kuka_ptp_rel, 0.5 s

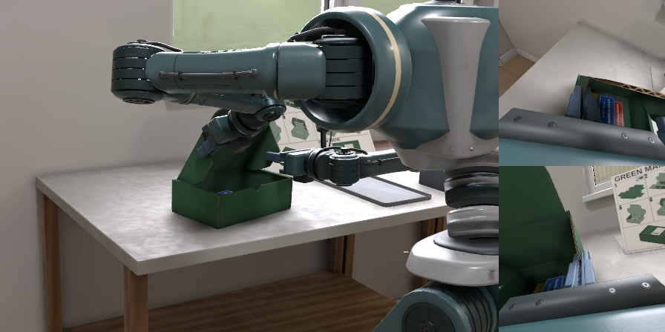R joints 36 34 -80 115 -46 -77 93, 495 -98 118, 100 0 -6, 0 -100 -3, 2. L joints 86 35 -105 125 24 -86 104, 492 106 158, 80 4 -60, 7 -100 3, 6. Torso joints 335. Base. Camera -579 1004 465, 70 -67 -23, -69 -73 3

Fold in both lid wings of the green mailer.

R: PTP_REL {A1 0.24, A2 1.43, A3 -0.47, A4 0.49, A5 0.02, A6 1.72, A7 -0.22}
R: GRIP(0.6)
L: PTP_REL {A1 5.82, A2 9.31, A3 2.72, A4 8.98, A5 11.45, A6 7.01, A7 -9.28}
L: GRIP(31.1)
SET_torso({t1 1.3})
